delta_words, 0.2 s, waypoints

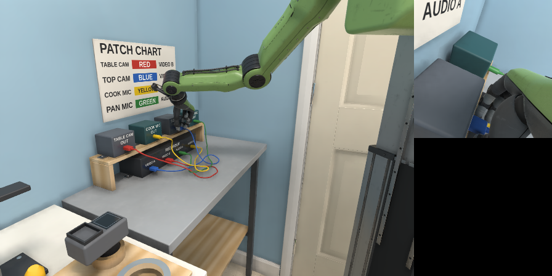R -112 249 980, -17 98 10, 51 0 86, 22, tips 11 28 123, 23 65 124, 5 65 123, -10 43 56. Base. Camera 1174, 0 29 96, 100 1 0

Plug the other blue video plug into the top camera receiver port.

R right 26 down 9 near 14 tipaway 2 ccw 2 open 4t503498501i500502501m501503502r500498509 B500500500
